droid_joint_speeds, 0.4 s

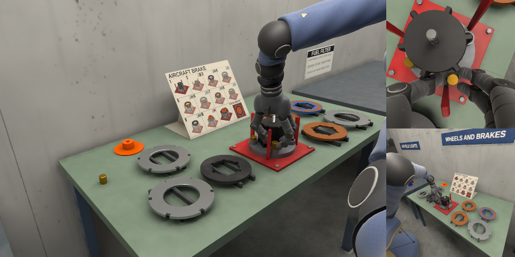R joints 23 137 -18 138 -76 27 -45, 325 -619 72, -7 -23 -97, -98 21 3, 26, tips 0 -25 176, 15 23 178, -15 23 177. Torso joints 305. Base. Camera 244 291 513, 34 -85 -41, -94 -35 -4

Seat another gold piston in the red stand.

[0.40, 0.01, -0.21, -0.07, 0.04, 0.19, -0.36, 0.83, 0.000, 0.000, 0.000, 0.000, 0.000, 0.000, 0.000, 0.000, 0.000, 0.000, 0.000, 0.000, 0.000]
